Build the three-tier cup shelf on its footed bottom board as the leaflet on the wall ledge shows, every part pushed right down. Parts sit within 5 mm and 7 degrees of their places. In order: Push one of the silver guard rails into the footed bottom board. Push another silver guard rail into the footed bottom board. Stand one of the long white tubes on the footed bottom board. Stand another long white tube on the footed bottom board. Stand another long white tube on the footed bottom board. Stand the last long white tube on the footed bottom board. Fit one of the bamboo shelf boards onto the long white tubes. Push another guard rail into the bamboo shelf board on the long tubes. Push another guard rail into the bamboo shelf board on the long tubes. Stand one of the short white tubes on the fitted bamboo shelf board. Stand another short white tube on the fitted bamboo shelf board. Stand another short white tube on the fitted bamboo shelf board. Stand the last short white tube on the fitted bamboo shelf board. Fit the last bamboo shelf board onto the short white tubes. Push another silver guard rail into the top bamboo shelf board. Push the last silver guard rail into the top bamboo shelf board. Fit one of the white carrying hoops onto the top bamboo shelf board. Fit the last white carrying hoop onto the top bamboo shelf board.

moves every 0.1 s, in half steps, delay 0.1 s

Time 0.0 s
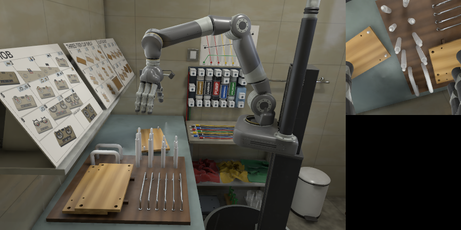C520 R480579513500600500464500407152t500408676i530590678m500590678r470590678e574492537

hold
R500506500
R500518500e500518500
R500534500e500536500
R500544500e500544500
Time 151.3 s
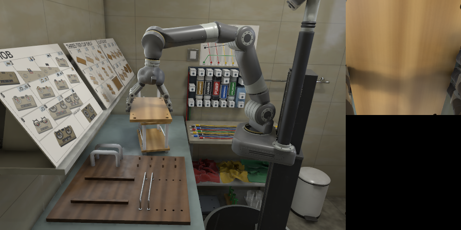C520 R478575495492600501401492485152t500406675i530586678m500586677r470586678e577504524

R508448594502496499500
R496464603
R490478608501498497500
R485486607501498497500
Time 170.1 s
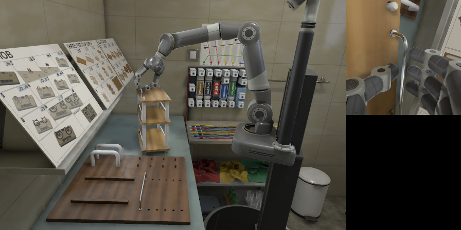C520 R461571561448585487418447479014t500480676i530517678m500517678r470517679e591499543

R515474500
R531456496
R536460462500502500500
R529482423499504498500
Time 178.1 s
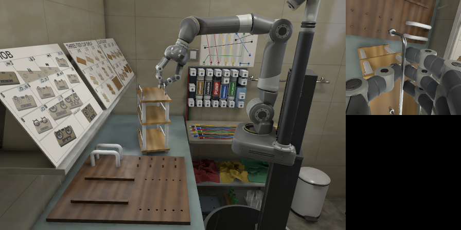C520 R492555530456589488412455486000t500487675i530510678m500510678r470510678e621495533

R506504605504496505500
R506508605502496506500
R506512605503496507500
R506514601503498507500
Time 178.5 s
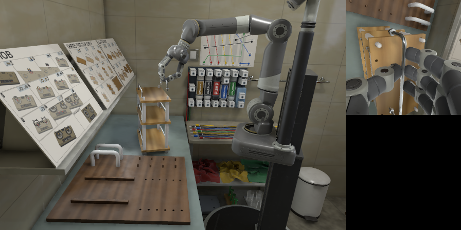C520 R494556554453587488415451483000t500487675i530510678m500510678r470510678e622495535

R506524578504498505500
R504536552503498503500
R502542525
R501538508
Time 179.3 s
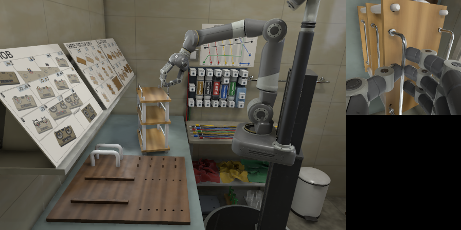C520 R495566569450586489417449480000t500487675i530510678m500510678r470510678e619495536

R496508500501500508500
R496508500
R496508502
R496510502
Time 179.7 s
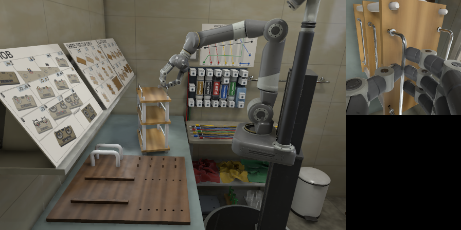C520 R494568569447584489419446480000t500487675i530510678m500510678r470510678e619495536

R498508501
hold
hold
hold
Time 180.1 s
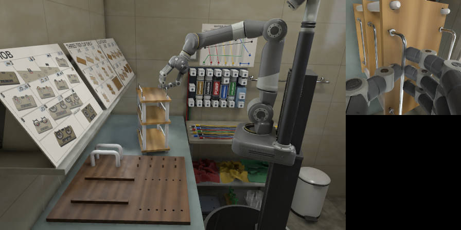C520 R493569569447584489418446480000t500487675i530510678m500510678r470510678e619495536

R502504499
R502508499
R500508500
R500508500
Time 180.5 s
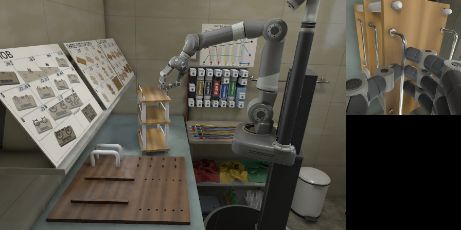C520 R493570569447584489418446480000t500487675i530510678m500510678r470510678e619495536

hold
hold
hold
Rt500515493i500494498r500494498
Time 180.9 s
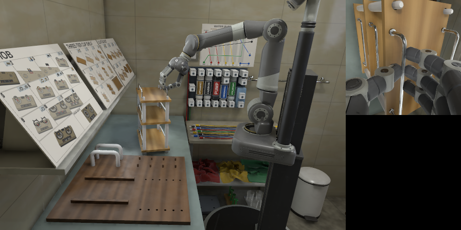C520 R493571569447584489419446480000t500487675i530510678m500510678r470510678e619495536

Rt500505500i500508503m500500501r500505502
Rt500476509i500546508m500526507r500548508
Rt500445509i500592494m500559506r500592494
Rt500429501i500592482m500573498r500593482
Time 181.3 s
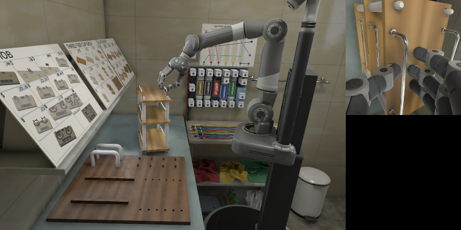C520 R494571569447584489418446480024t500477681i530537685m500524684r470537686e619495536

Rt500443494i500560478m500553493r500560477
Ri500526484m500528492r500526484
Rt500484494i500514490r500515488
Rt500491496i500511491r500510492
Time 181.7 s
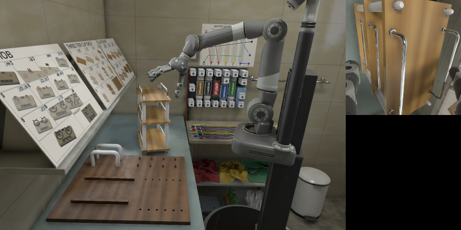C520 R494571569447584489418446480151t500414679i530615665m500588679r470615664e619495536

R503496501t500499497m500497499r500508494
R514476503t500509498m500489499
R522454502500498500500t500510499m500489500
R507438484504492500500t500510499m500489499
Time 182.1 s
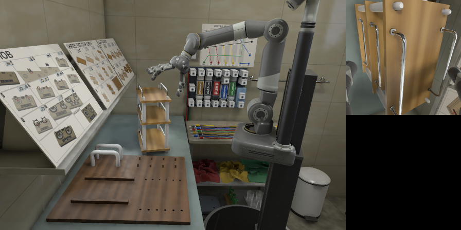C520 R495568570447584489419446480142t500416677i530624657m500582678r470625657e620495536

R479434463510484498500t500508500m500489500
R454442445511476495500t500507500m500489500
R445454434514474497500t500506500m500488500
R445474423516472498500t500507500m500488500
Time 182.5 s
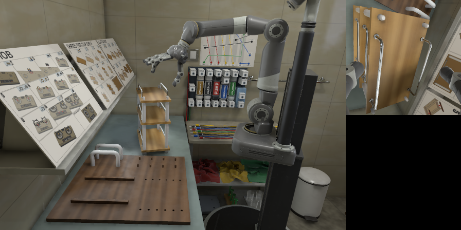C520 R490554561450586488422449465119t500426676i530625657m500568678r470625657e619495536

R448490413518472501500t500507500m500488500
R451506410517472504500t500508499m500488500
R455518410517474504500t500508499m500488500
R458528413517474504500t500509500m500488500
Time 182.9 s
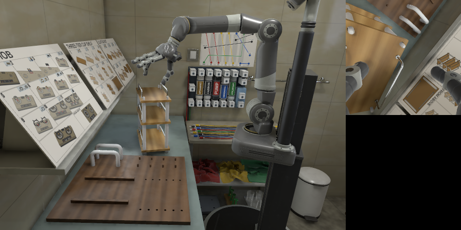C520 R479553542452587489432455442096t500434676i530625657m500553678r470625657e611495536

R459534415517474504500t500509500m500488500
R461544419519474503500t500510500m500488500
R463554424519472505500t500510500m500488500
R464566433519472505500t500510500m500488500
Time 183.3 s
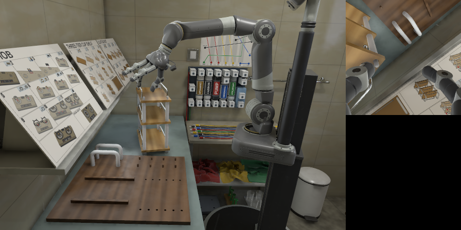C520 R469562523452588492446464424072t500444676i530625657m500539678r470625657e602496535

R466574443520472507500t500511500m500495500
R467582451520472507500t500512500m500495500
R471586460519472505500t500512500
R474590467519474505500t500512500
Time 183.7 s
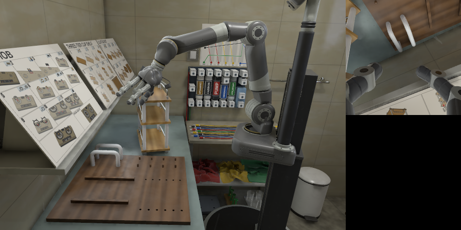C520 R462579510451587495466475409051t500456676i530625657m500530678r470625657e592498533

R474594474520476507500t500504500
R475596476520474507500t500505499i500498502m500491498r500497502
R476596477520474507500t500504500i500499500m500501500r500499500
R471590482516478507500t500505500i500500499m500502500r500501499
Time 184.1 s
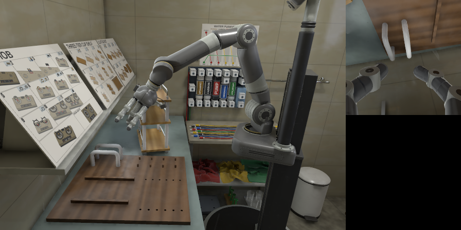C520 R456600504448586498486489402037t500464676i530624657m500525677r470623658e581502530

R464584485513482506500t500501500i500501499m500502500
R454574488510486504500t500505498i500498502m500491497r500498502
R448564493508490503500t500502500i500501500m500501500r500500501
R442552500t500504500i500499501m500497500r500498502
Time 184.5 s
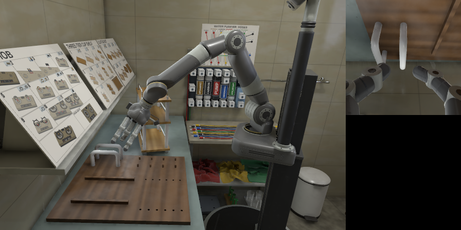C520 R447617500446584499499499400031t500468675i530623658m500523676r470624658e567508526

R439544503t500500501i500501499m500506502r500501499
R443536504
R452530504
R472516505
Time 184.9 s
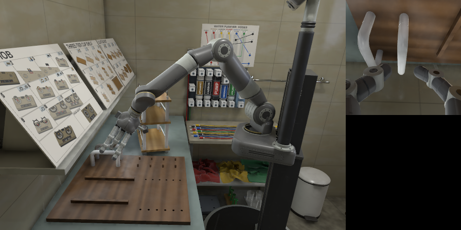C520 R434627499446584500500500400035t500469676i530624657m500528678r470624657e554518524

hold
hold
R501498502500500500500
hold
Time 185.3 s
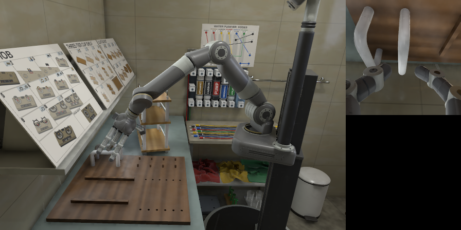C520 R432628500445584500500500400036t500469676i530624657m500528678r470624657e551520524

hold
R487510501
R475522502
R472530500
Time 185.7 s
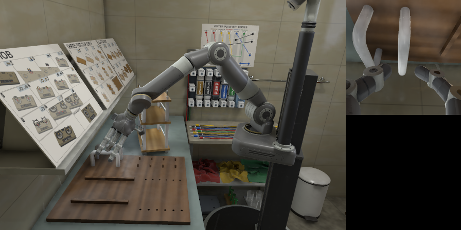C520 R430630500446584500500500400036t500469676i530624657m500529678r470624657e550521524

R478526500
R483524500
R485522500
R492514501
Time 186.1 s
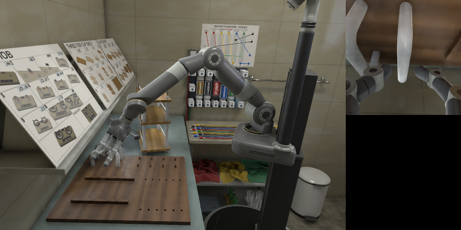C520 R425636500446584500500500400036t500469676i530624657m500529678r470624657e545527523

R498504501
hold
hold
Rt500504500m500496500
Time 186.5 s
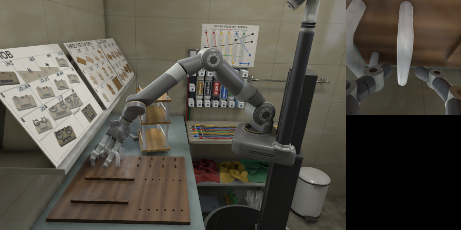C520 R424637500446584500500500400036t500469676i530624657m500529678r470624657e544528523

Rt500505500m500495500
Rt500505500m500495500
Rt500505500m500495500
Rt500505500m500495500
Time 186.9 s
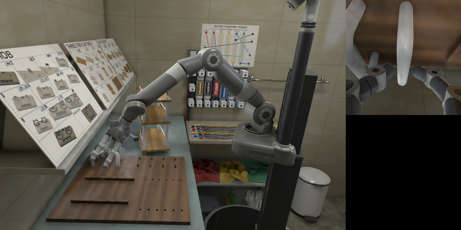C520 R424637500446584500500500400027t500474676i530624657m500524678r470624657e544528523

Rt500505500m500495500
Rt500505500m500495500
Rt500505500m500495500
Rt500501500m500499500
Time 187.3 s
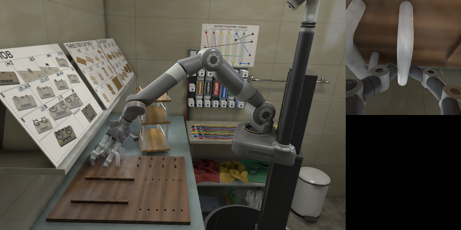C520 R424637500446584500500500400016t500479676i530624657m500519678r470624657e544528523

Rt500505498i500498502m500491497r500498502
Rt500510496i500493506m500483493r500494505
Rt500514494i500493506m500478490r500493506
R500494500i500492506r500492506
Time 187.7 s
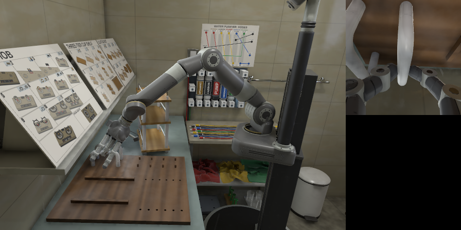C520 R424637500446584500500500400013t500480676i530621660m500517678r470621660e544528523

R503472501t500514495i500492506m500478491r500492506
R512450502i500492506r500492506
R546448501i500492505r500492505
R577456503i500492505r500492505
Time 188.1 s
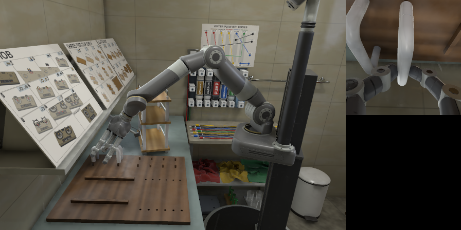C520 R426630500445584500500500400013t500481676i530611668m500517678r470611667e546525524

R583446507502498499500i500492505r500492505
R572430514502496499500i500492505r500492505
R561418518499494498500i500493504r500492504
R551410520499494498500
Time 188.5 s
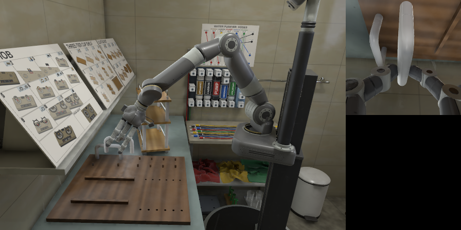C520 R444617502445583499503500400013t500481676i530601674m500517678r470602673e562512527

R545408521501494497500r500495502
R545408521501494497500
R546408522501494497500
R545406525500494500500
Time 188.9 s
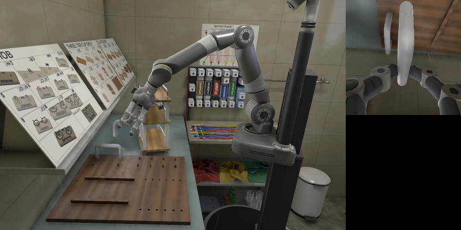C520 R454596506445584496507500400013t500481676i530598675m500517678r470596676e578503533

R545408527500492500500i500498500r500499501
R546410533501492497500
R546414540499494498500i500498501m500478490
R547418546499494498500
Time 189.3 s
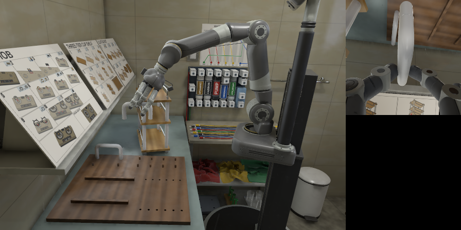C520 R464576513445583494513501401013t500481676i530596675m500517678r470595676e595497535

R546422555499494498500
R543426563499494498500
R541432570499494498500
R542440576499494498500
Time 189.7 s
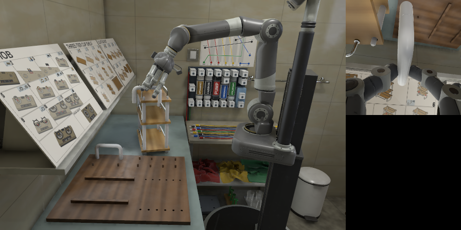C520 R475559525446584491518500402013t500481676i530596676m500517678r470595676e609495534

R538452577500494500500
R532468573500494500500
R520502548
R508530519
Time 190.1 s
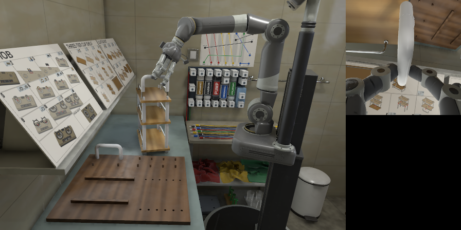C520 R483551541446583488522500402013t500481676i530596676m500517678r470595676e617495533

R499526503
R500508500
hold
hold
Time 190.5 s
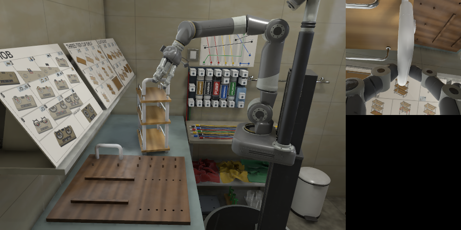C520 R483555542446584488522500402013t500481676i530596676m500517678r470595676e617495533

R499508503499498498500
R498516505497496497500
R497522503
R498524501
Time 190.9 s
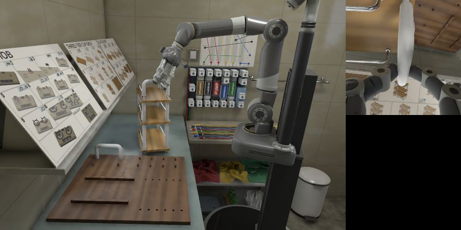C520 R483557542448584486524498403013t500481676i530596676m500517678r470595676e616495534

R502524499
R502522499
R500512500
hold
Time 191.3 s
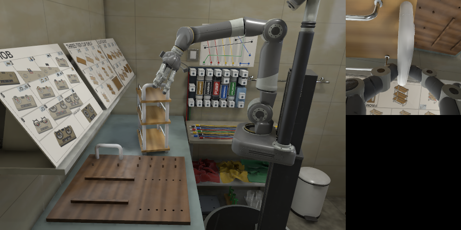C520 R483562542448584486524498403013t500481676i530596676m500517678r470595676e616495534

hold
hold
Rt500507498m500489496
R500500500t500499500m500499500
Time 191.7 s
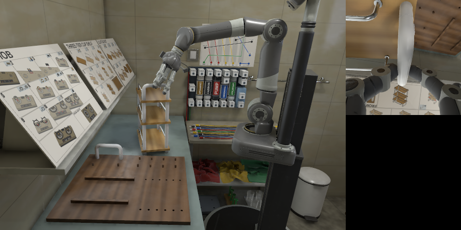C520 R483562542448584486524498403013t500481676i530596676m500517678r470595676e616495534

Rt500498500m500501500
Rt500497500m500502500
Rt500497500m500503500
R503496501t500492500i500508496m500508500r500508496
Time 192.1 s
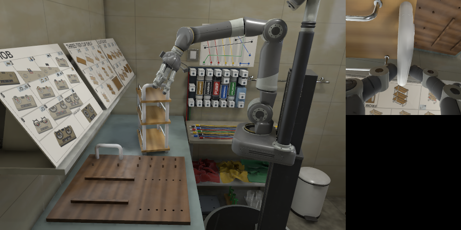C520 R483562542448584486524498403018t500478676i530596676m500519678r470595676e616495534

R515474505t500492500i500517490m500509500r500517491
R524454505i500517490r500517490
R501454491509500501500i500516489r500515490
R465466473515502500500i500514490r500512491
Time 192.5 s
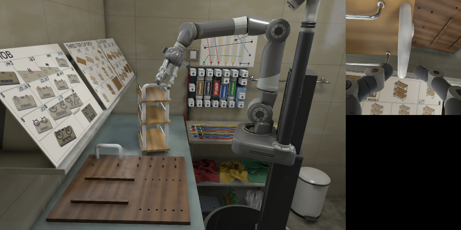C520 R486556543447584487524499403034t500470676i530612667m500528678r470611668e619495533

R433486458519504499500i500510492r500511491
R418500451522506500500i500506495
R415514446520506503500r500504496
R420526442519504503500i500502498
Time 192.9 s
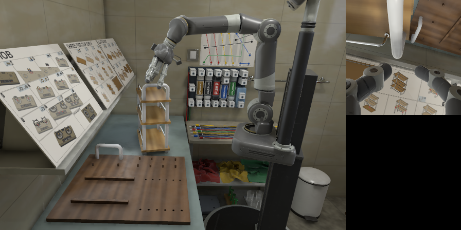C520 R471553534448585501521514403036t500470676i530623658m500528678r470623658e608495535

R433540441516506502500i500501499
R447556439512506504500
R463570441508506503500
R476580445503506503500
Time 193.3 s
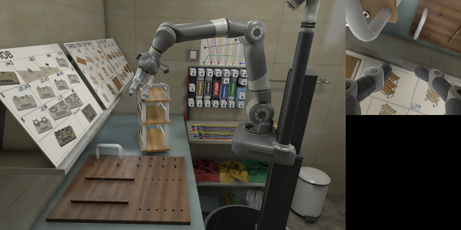C520 R457564521447584512516524404036t500470676i530624657m500528678r470624657e591498535

R484588455499506503500
R489594463495506504500
R491598478491506504500e473510487
R493600492488508503500e474510493
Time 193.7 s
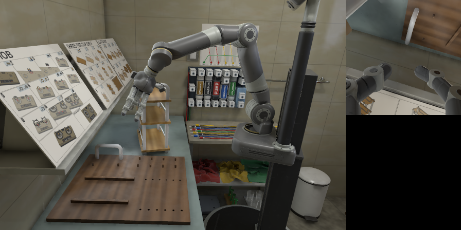C520 R453583512447583514511523403036t500470676i530624657m500528678r470624657e582501533

R495600509483508500500e472510505
R495598524479508502500
R490592528479508502500
R480586525481506501500
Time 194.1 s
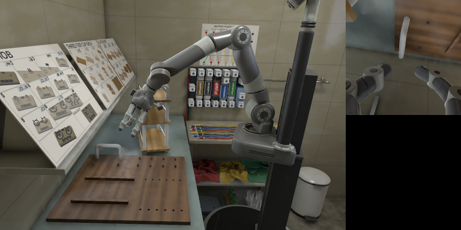C520 R452605514446584507504510401036t500470676i530624657m500528678r470624657e575504533

R466578518486504502500
R456568514490502502500
R447554507
R441544504498500501500
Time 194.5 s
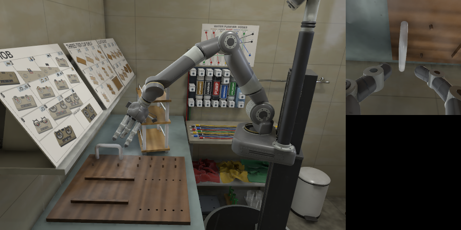C520 R443621517446584500501501400036t500470676i530624657m500528678r470624657e564510536

R445538503
R455530501
R475516502
hold
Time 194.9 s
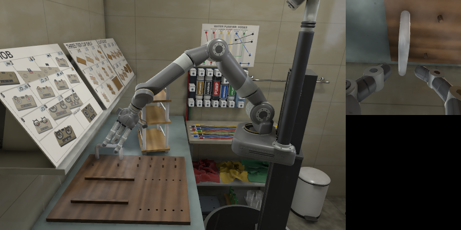C520 R432628517446584500501500400036t500470676i530624657m500528678r470624657e552518537

hold
R500498500
R497502499
R487510499
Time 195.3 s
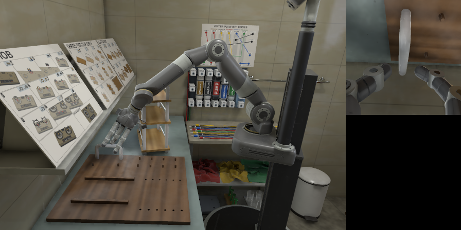C520 R432628517446584500501501400036t500470676i530624657m500528678r470624657e551519537

R477520501498500501500
R474526500
R477526501
R480524499500500500500
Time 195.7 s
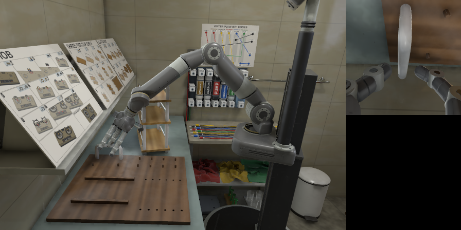C520 R427633517446584499501500400036t500470676i530624657m500528678r470624657e547523537

R485524500
R492516501
R498504501
hold
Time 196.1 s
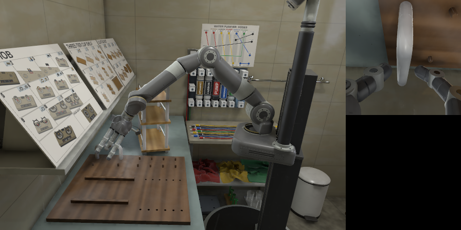C520 R424637517446584500501500400036t500470676i530624657m500528678r470624657e543527537

hold
Rt500504500m500495500
Rt500505500m500494500
Rt500505500m500494500
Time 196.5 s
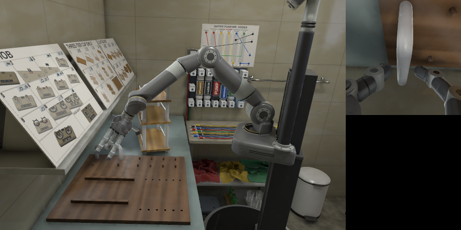C520 R424637517446584499501500400032t500471676i530624657m500526678r470624657e543527537

Rt500505500m500494500
Rt500505500m500494500
Rt500505500m500494500
Rt500505500m500494500
